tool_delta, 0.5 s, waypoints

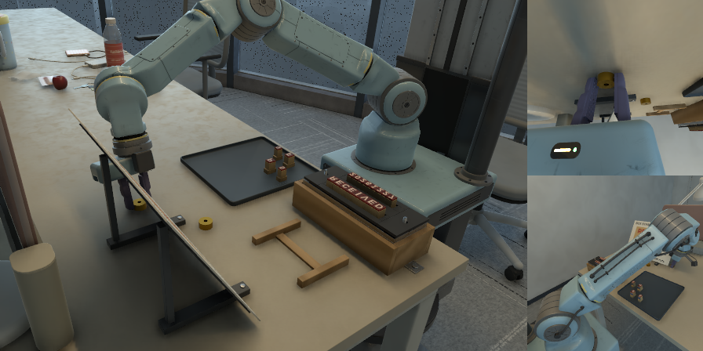R -205 445 688, 18 96 -20, 75 0 66, 25. Camera 1211, 2 49 87, 100 -5 0

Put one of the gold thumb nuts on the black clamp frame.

R498500491500500500491
